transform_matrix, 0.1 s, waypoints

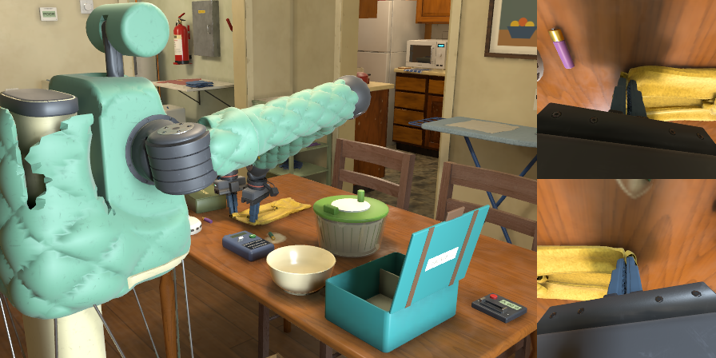R 643 241 33, -1 14 -99, -95 -32 -4, 3. L 635 350 33, 1 -14 -99, 98 -19 3, 5. Base. Camera -499 -1206 720, 62 74 -28, 76 -64 -1
right matrix: 0.322 -0.947 -0.010 0.643 -0.937 -0.320 0.138 0.241 -0.134 -0.035 -0.990 0.033; gripper: 0.003
left matrix: 0.191 0.982 0.008 0.635 0.972 -0.188 -0.141 0.350 -0.137 0.035 -0.990 0.033; gripper: 0.005
base: 0.000 0.000 0.000

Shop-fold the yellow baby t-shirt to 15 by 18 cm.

right matrix: 0.330 -0.944 -0.011 0.643 -0.935 -0.328 0.137 0.219 -0.133 -0.035 -0.990 0.032; gripper: 0.004
left matrix: 0.200 0.980 0.008 0.634 0.971 -0.197 -0.139 0.329 -0.135 0.036 -0.990 0.032
base: 0.002 0.019 0.000
